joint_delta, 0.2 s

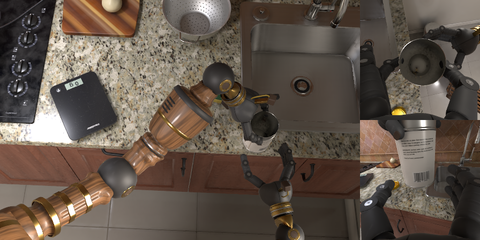R joints 35 -6 52 87 -56 -4, 755 30 185, 50 87 1, 87 -50 0, 100, tips 0 -59 145, 23 58 147, 0 58 147, -23 58 147. L joints 57 -3 59 -150 93 -140, 780 85 273, 31 -53 -79, -86 -50 0, 69, tips 0 48 145, 23 -89 140, 0 -39 146, -23 -89 140. Torso joints 908. Camera 283 -82 1379, 28 27 -92, 73 -68 2

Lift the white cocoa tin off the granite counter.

R543480414518520448496t500504500i500497500m500497500r500497500 L499500504500502501485t500463492i500499500m500551479r500499500
